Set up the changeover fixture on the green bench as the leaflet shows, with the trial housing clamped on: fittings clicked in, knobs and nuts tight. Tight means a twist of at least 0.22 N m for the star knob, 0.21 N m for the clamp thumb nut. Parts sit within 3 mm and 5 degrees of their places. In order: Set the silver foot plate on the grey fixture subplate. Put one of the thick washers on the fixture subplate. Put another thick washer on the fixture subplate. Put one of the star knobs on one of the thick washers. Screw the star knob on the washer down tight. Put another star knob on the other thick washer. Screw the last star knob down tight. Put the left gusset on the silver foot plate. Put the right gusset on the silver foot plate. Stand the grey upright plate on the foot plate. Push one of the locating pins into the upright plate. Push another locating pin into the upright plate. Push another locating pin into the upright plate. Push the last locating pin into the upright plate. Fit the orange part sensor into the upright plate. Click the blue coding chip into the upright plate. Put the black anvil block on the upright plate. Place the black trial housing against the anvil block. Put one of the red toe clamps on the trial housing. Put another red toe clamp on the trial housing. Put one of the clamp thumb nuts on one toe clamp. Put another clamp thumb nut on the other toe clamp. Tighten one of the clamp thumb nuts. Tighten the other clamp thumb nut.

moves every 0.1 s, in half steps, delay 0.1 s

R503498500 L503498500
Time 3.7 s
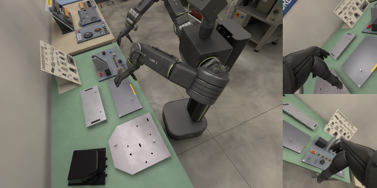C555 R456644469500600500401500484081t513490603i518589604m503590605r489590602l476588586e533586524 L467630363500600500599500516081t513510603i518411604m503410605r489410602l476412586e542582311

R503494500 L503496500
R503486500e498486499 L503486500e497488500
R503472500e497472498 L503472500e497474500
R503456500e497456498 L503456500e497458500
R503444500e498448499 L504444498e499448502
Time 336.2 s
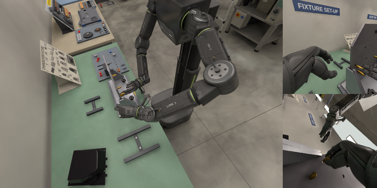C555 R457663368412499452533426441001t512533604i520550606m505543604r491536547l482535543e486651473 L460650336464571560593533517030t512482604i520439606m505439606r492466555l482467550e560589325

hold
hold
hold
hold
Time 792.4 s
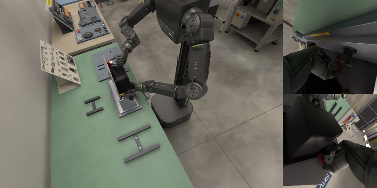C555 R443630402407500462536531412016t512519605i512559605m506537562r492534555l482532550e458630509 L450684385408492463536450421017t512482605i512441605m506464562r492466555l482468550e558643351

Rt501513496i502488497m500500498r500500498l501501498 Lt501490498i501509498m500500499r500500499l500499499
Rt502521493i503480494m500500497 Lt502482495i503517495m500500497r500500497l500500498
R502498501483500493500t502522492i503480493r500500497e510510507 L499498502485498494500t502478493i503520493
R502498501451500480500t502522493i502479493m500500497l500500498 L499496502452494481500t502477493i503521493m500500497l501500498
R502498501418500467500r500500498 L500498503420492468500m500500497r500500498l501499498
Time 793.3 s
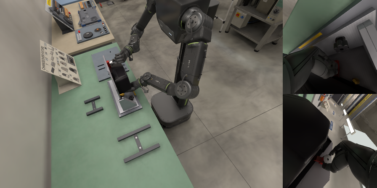C555 R443629401407501462535464413014t515520605i513555605m506537556r492534551l482533545e477649512 L450684385408491462522408467013t516479605i512444605m506464556r492466551l483467546e545637347

R503508502428502471500t497517495i502490497m500500498r500500498e608546454 L503498500421492466500t495486496i502512496r500500498l500500498
R504506501451500480500t497515496i501491498m500500498e543516474 L502498501446494476500t494488497i502511497m500499498r499499498
Rt501517495i502486496m500501498r499501499l500501499 Ll500499499
Rt505522494i503481494 Lt495483495i503517495
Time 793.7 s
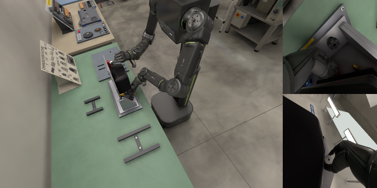C555 R443630401407501462526430434014t510521604i513558605m506537554r492534549l482534544e499660505 L450684385408492463505400507013t516479604i512443605m506463553r492466548l482467544e533637351

Rt506522493i503480493r500501499 Lt495480494i504520494r500499499
R503498502t506523493i502479493r500501499 Lt494480493i504520493m500499500l500499499
Li503520493r500499499
Rt506522493i502480493r500501499 Lt493481494i502518494r500499499
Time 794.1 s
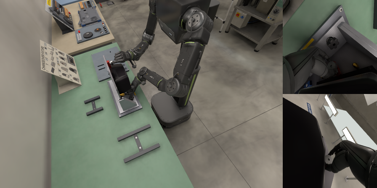C555 R443630401407500462526428436014t510521604i513557605m506538553r492535547l482535543e499660504 L450684385408493462504400509013t517479604i515444605m506462553r492465547l482465543e532637352

Rt506520494i503483495 Li502519493
R500498503503500502500t503510498i502491498 L501498506503502502500t496490497i501510497
R502498501509500504500t499500500i500499500 L499498504509502504500t500499500i499500500r500501500
R502500501513500506500t499499500i500501500r500499500 L498498506511502505500t500501500i500499500
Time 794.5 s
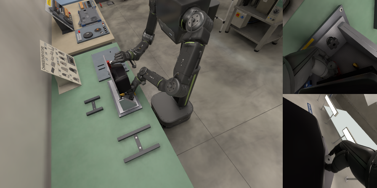C555 R443630402407500462527429435015t512520605i513557605m506538553r492536547l482535543e499660504 L450684385408493462505400508014t517479604i514443605m506462553r492464547l482465543e532637352

Rt499499500i499501500 Lt499502500i500499500
R499498502511500505500t500499500i500502500e500500500 L499498504511500505500t499502500i500498500
R499498504520502507500t500498500i500503500e492498504 L499498502520502509500t499502500i500498500
R500498503529500511500t500496500i500505500m500499504r500500503l500499502 L502498501530502514500t499503500i500497500
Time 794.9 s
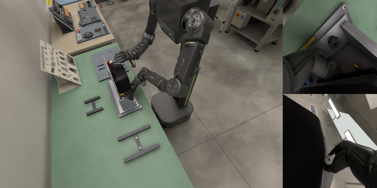C555 R443630401407500462529434430018t511518605i512560605m506538553r492535547l482535543e500660504 L450684385408493462507400501018t517482605i514440605m506462553r492465547l482465543e533637352

R503496502534500514500t501497500i500503500m500498506r500499503l501498503 L502498501536504515500i500498500
R502498501537500517500m500498506r500499506l500498505 L502498501537504514500t498502500m500501503r500500501l500500502
R502498501538500515500m500500505 L502498501538504515500t497501500i499499500m500500505r500501505l500501503
R500500503538500515500t501500500m500501504l500500503 L502500501538504515500l501502505
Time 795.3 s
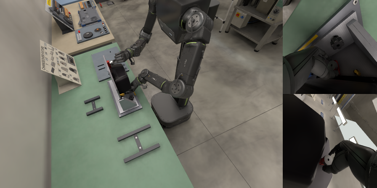C555 R443630401407500463533451419022t512515605i512563605m506536559r492534552l482533547e493658508 L450684385408493462515403481021t516484605i514438605m506463555r492465547l482465544e537637349

R500500503538500515500r500500502 L502498501537504517500t498500500i499499500m499500505l500501503
R502500504538498515500r500500502l501500501 L503498502536504515500m499501504r500500504
R503500502538498515500l500500501 L502498501536504515500t499500500m500501504l500500501
R500500503538500515500l500500501 L503500500537504514500l500500501
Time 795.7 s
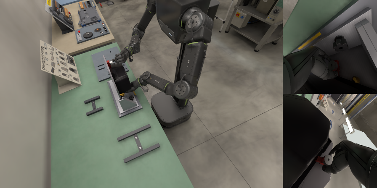C555 R443630402407500463536473411022t512515605i512563605m506537562r492534555l482533549e480650512 L450684385408492462523411461022t514484605i513437605m505463561r492466553l482466547e543636347

R500500503537500514500 L503498500536504515500r500500502l500500501
R500500503537500514500 L504500501536504515500l500500501
R500500503537500514500 L502498501536502515500l501501502
R502498501538500515500 L502498501536502515500
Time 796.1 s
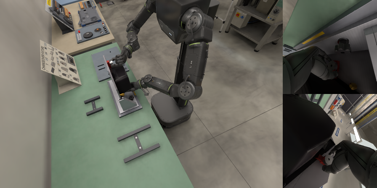C555 R443630402407500463537496407022t512515605i512563605m506537562r492534555l482533550e469642513 L450684385408492462530424443022t513485605i513437605m506463562r492466556l482466549e548637347

R502498501538500515500 L502498501536504515500
R503498502537500514500 L502498501536504515500e531518512
R503498502537500514500 L502498501536504515500
R500498503531500512500 L503500502531502512500
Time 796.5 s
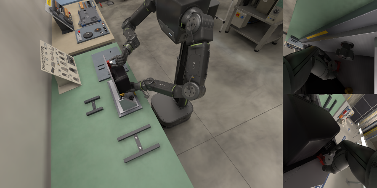C555 R443630402407499463537519409022t512515605i512563605m506537562r492534555l482533550e462635511 L450684385408492462534440428022t513485605i513437605m506463562r492466556l482467550e553640348

R500498503520500507500
hold
hold
hold
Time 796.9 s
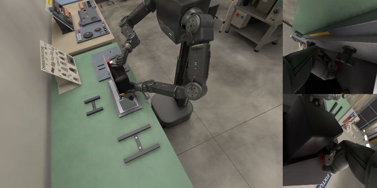C555 R443630402407500463536531412022t512515605i512563605m506537562r492534555l482533550e458631509 L450684385408493462536450421022t513485605i513437605m506463562r492466556l482467550e557643350

hold
Rt500506500i500495500 Lt500495500i500505500
hold
Ri500495500 Lt500495500
Rt500505500 Lt499500500i500505500
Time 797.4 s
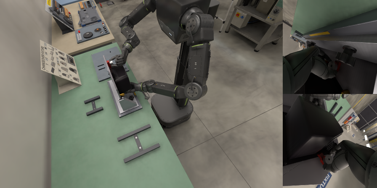C555 R443630402407500463536531412016t512520605i512560605m506537562r492534555l482533550e458630509 L450684385408493462536450421017t513482605i513441605m506463562r492466556l482467550e557643350

Rt501510498i502490498 Lt500492498i500508498
Rt503529489i505472489m500500498r500500498l500500498 Lt503472490i504526490m500500498r500500498l500500498
Rt506543475i508459475m500500497l501500498 Lt506457477i508539476m500500497
Rt507545471i510456470r500500497 Lt507454472i507542471r500500497
R502498501492500497500t507545471i510456470m500500497l501500498 L502500501494500498500t507454472m500500497l501500498
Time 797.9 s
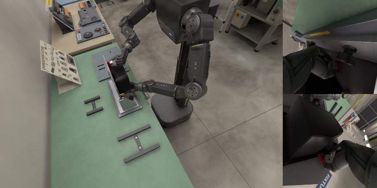C555 R443630402407500463536530412012t512523604i512558605m506537560r492534554l482533548e458630509 L450684385408493462536450421012t512479604i516444605m506463560r492467554l482467548e557643350

R504500501479500492500i510455470r500500498 L500498503480500493500r500500498
R506500499468498487500t507543472m500500497r500500498l500500498 L502498504469498488500m500500497r500500498l501500498
R506500499462498485500r500500498l500500498e536538515 L501498506462498485500r500500498l500500498
R504500498458498483500 L501498506458496483500
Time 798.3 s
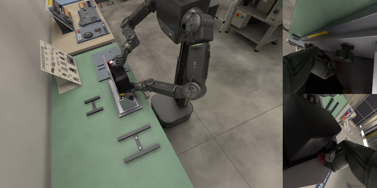C555 R443630402407500463537518409011t512525604i513559604m506537556r492534551l482533546e460633511 L450684385408492462535440428012t514477604i513443604m506463557r492467552l483467546e555641349

R505500496457500484500m500500498r500500498l500500498 L502500504457496482500t505456473i509543472m500500498r500500498l500500498
R507500497456500483500 L502500504457498482500
R507498497457500484500 L502502504458498480500
R507498497465500487500m500501498r499501499l500501499 L503502502466498483500m500499498r500499498l500499499
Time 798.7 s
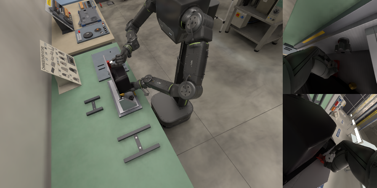C555 R443630402407500463537492408011t512525604i513559604m506537554r492534549l482533544e468641513 L450683385408492462529421446011t519477604i512443604m506463555r492467550l483467544e549638347

R507498497477500491500 L503502502478498489500
Lt497458474
Rr500501499l500501499
Lt495458474i509544471r499499499l500499500
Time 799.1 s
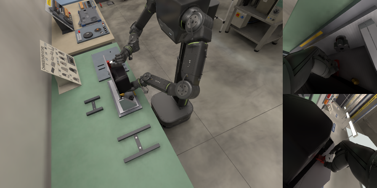C555 R443630402407500463536479409011t512525604i513560604m506538553r491534548l482534543e475647513 L450683385408492463525414456011t522476604i512443604m506462553r492466548l482466543e545636347

hold
R505498496497500500500 Lt498466483i507536481
R505498496488500496500 Lt497487496i502514496r501500500
R505498496477500491500 Lt500501500i500499500r501501501l500501500
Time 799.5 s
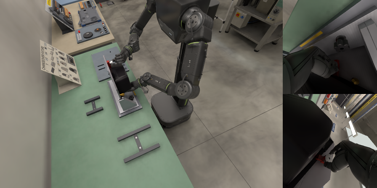C555 R443630402407500463536478409011t512525604i513560604m506538553r492535547l482535543e475647513 L450683385408492463525414456011t522476604i512443604m506462553r491465547l482465543e545636347

R507496497469498488500 Li500498500
R507496497465500487500e566542483 Lt499500500i500497500
R507496497465500487500 Lt499500499i500498500
R507496497465500487500 Lt498504499i500495500m500500501r500500501l501500501
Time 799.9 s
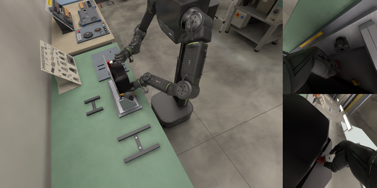C555 R443630402407500462534461415011t512525604i513559604m506538553r492535547l482535543e483652511 L450684385408493462525414456016t522480604i512441604m506462553r492466548l482466543e545637347

R507496497465500487500 Lt494506500i500496501m500501505r499500503l500500501
R507496497466500488500e588536459 Lt491506501i500498501m500502506r500501503l500501504
R507496497475500490500 Lt493502501m500501506r500500505
Lm500500505r500500504
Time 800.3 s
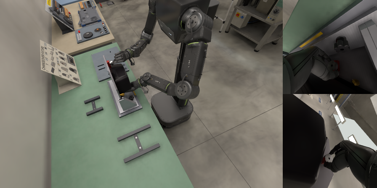C555 R443630402407500462531443424011t512525604i513559604m506538553r492535547l482535543e497659507 L450684385408493462525414456023t515486604i512437605m506464558r492467551l482467546e545637347

hold
Lt499499500l501500501
Lr500500501
Ll500500501
Ll500500501
Ll500500501
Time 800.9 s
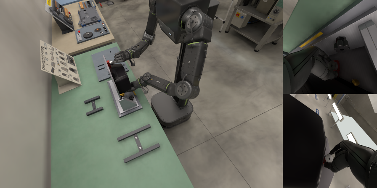C555 R443630402407501462530440426011t511525604i513559604m506538553r492535547l482535543e501660505 L450684385408493462525414456022t513485604i512437605m506463562r492466555l482467549e545637347

Rt510543472r500501499 Ll500500501
Ll500500501
L504498498
hold
hold
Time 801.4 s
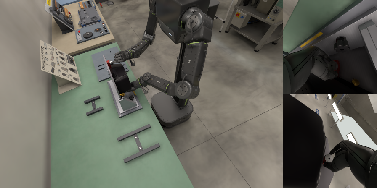C555 R443630402407501462530440426012t513525604i513559604m506538553r492536547l482535543e501660505 L450684385408493462525414456022t513485604i512437605m506463562r492466555l482468550e545637347

hold
hold
R506496499505500503500t503525490i504473490 L502498501509500504500
R507496497513500506500t500499500i500499500e482494504 L502496504517502507500
Ri499501500
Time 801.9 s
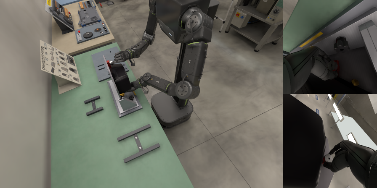C555 R443630402407500463530441425012t514523604i515559605m506538553r492536547l482535543e500660505 L450684385408493462525415454022t513485604i512437605m506463562r492466555l482468550e545637347

R504500498509500504500t499500500i498503500 L502496501509502504500t500497500i500503500
R503498500513500506500t500501499i499503500 L502498501503500502500t500495500i500505500
R502498501521500508500t500500499i499503500 Li500505500
R502498501529500511500t500495499i499504500m500499504r500499503l500499503 Lt500496500i500505500
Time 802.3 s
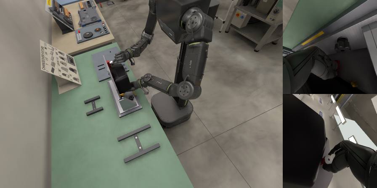C555 R443630401407500463532447421018t513519605i513562605m506538553r492536547l482535543e497659506 L450683385408493462527418449017t513481604i512440605m506463562r492466555l482468550e547637347

R500500503532500513500t500495500m500498506 Lt500496500i500501500
R502500504532498513500t499495500i500501501m500498506r500498506l500498505 Lt500492498i501509498
R500500503532498513500t499499500i500498500m499500505r500500503l500499503 Lt502479493i504522492m500500498r500500498l500499498
R502498501537500514500i500498500m499500504r500500502 Lt504467485i506533484m500500497l501500498
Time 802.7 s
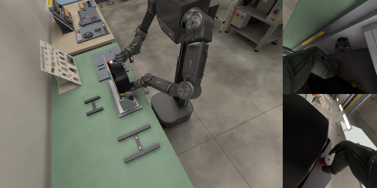C555 R443630401407500462535465413024t513514604i512565605m506536559r492534551l482533547e485653510 L450683385408492462527418449014t513479604i512442605m506463562r492466555l482467550e547637347

R500500503543500516500r500500502l501500501 L502500501498500499500t505465483i507535481r500500497l501500498
R500500503546500518500l501500502 L503500500487500494500t505462480i507538478m500500497l501500498
R502500501548500519500 L503502500475498490500t506458475i508540474r500500498
R502498501548500519500r500500502 L503502500465496487500t507457473i510542472m500500497r500500498l500500498
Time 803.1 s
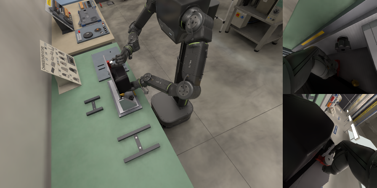C555 R443630402407499463537490408022t512515604i512563605m505536562r492534554l482533549e473645513 L450683386407493463526416452011t513477604i512444605m506463558r492466552l483467547e546637347

R502498501549500518500l500500501 L503502500462496485500r500500498l500500498
R502500501549500518500 L503502500462496485500m500500497r500500498
R502500501546500515500 L503504500464496485500
R500500500534500512500 Lt502459474i510543471m500500498r499499498l500499499
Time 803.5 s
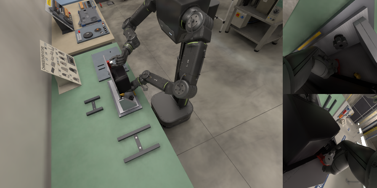C555 R443630402407499463536519409022t512515604i512563605m505536562r492534555l482533550e463635511 L450683386408492463520406471010t517476604i512443604m506463555r492467550l483467545e542637348

R501498498 L504504498486498492500
hold
Lm500499499r500499499l500499499
hold
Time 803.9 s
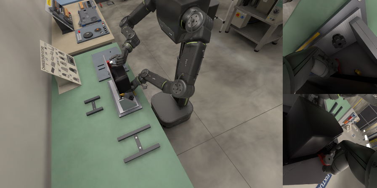C555 R443630402407500463535531412022t512515604i512563605m505536562r492534555l482533550e459631509 L450683386407492463517404478010t518476604i512443604m506463554r491466548l482466544e539637349

Rt500502500i500498500
Rt500504500i500496500 Lt499459474r500499499
hold
Rt500504500i500496500
Rt500503500i500501500
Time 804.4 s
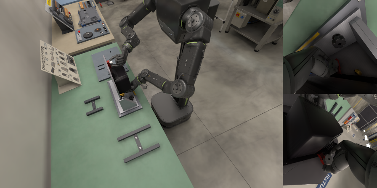C555 R443630402407500463536531412018t512518604i512561605m505536562r492534555l482533550e459631509 L450683386408492463517404479011t518476604i512443604m506462553r492464547l482465543e539637349

Rt500503500
Rt500503500 Lt499459475i509544471
Rt500503500
Rt500499500
Rt502517495i503481495m500500499r500500499l500500499
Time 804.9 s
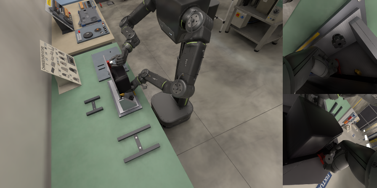C555 R443630402407500463536530412016t512521604i513562605m505536562r492534555l482533550e459631509 L450683386408492463517404479011t516476604i512443604m506462553r492464547l482465543e539637349

Rt504533485i505466486m500500497r500500497l500500498
Rt506543475i507458476l501500498
R503500500498498499500t507543474i507459475m501500497l501500498
R503500500486498495500t508544473i507458474m501500497r500500498l501501498
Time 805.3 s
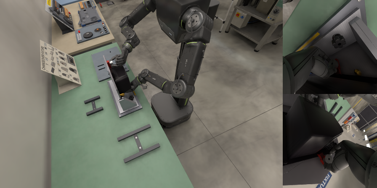C555 R443630402407500463536531412011t512523604i514558605m505536559r492534553l482533548e459631509 L450683386408492463517404478011t515476604i512443604m506462553r492464547l482465543e539637349

R503500500473500490500i507457473r500500498e520524514
R504500498463500486500i508457473m500500497r500500498l500500498
R504498498460500484500 Lt500459475
R505498496458500483500m500500497r500500498l500500498
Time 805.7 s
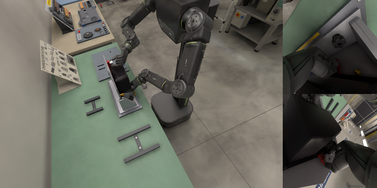C555 R443630402407500462537518409010t510525603i514559605m506536556r492534551l483534546e461634511 L450683386408492463516404479011t515476604i512443604m506462553r492464547l482465543e539637349

R505498496456500483500
R505498496456500483500
R504498498459500485500t512543472m500501499r500501498l500501499
R504496498471500489500
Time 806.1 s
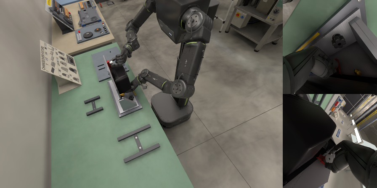C555 R443630402407501462538492408010t508525603i514559604m506536553r492534549l482534544e469642513 L450683386408493463516404479010t513476603i512443604m506462553r492464547l482465543e539637349

R504496498
hold
Rt513543472m500501500r499501499l500501499
hold
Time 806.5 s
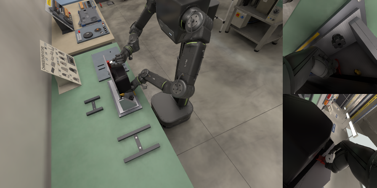C555 R443630402407501462537479409011t508525603i514559604m506537553r492535548l482534544e475647513 L450683386408493463516404478010t513475603i512442604m506462553r492464547l482465543e539637349

hold
Rt507525490i502475491 L505504496492500497500
Rt499500500i500499500m500499500r501499500l500499501 L505504496485498494500e485498504
Rt500499500i501501500 L505504496479498492500
Rt500500499i501502500 L505504496477498491500
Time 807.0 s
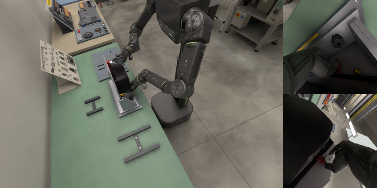C555 R443630402407501462537479409014t508522604i514559605m506538553r492535547l482535543e475647513 L450683386407492463515403483010t512475603i512442604m506462553r492464547l482465543e538637349

Rt500500499i500502500 L505504496483498493500
Rt500499499i500502500
Rt500497500i500503500 Lt510483489i509540472
Lt509489494i509538474
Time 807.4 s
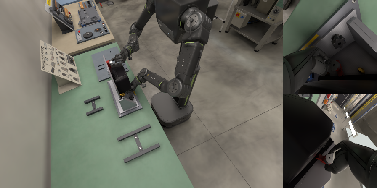C555 R442630402407501462537479410017t508521603i514564605m506537553r492535547l481534544e475647513 L449685387407494463511401490000t508449591i514451602m506461552r492464547l482465543e536637350

hold
Rt502496500m500500503r500500502l500500501 Lt509488492i509538473
Rt503495501i499500500m500500505r500499503l501499503 Lt509487491i510539471
Rt503496501i499499500m500500505r499499506
